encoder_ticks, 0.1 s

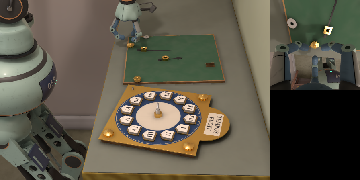R joints -32 24 124 -8 26 147, 320 212 42, -1 0 -100, -30 -95 0, 35, tips 0 -26 133, 22 13 132, -22 13 133. Torso joints 287. Base. Camera 597 -1147 781, -16 80 -57, 99 16 -5
1685,2322,3462,1958,2345,3716,35,0,-26,133,22,13,132,-22,13,133,287,0,0,2048

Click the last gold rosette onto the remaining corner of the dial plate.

1686,2337,3461,1956,2334,3760,35,0,-26,133,22,13,133,-23,13,133,287,0,0,2048
